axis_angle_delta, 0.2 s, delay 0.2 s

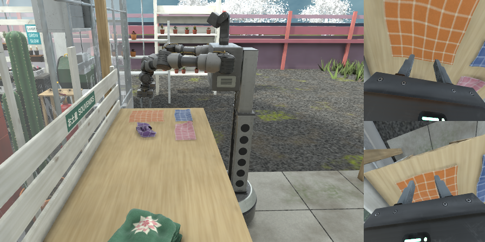R 593 -262 907, 0 0 -100, -100 1 0, 51. L 587 -38 907, 0 0 -100, -100 0 0, 50. Base. Camera 304 1778 1486, 1 -93 -36, -100 -1 0

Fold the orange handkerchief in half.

right position: 0.4 3.3 -3.3; rotation: -0.01 0.03 1.00 3.6
left position: -0.4 3.3 -3.2; rotation: 0.00 -0.02 1.00 3.3
base: 0.0 0.0 0.0
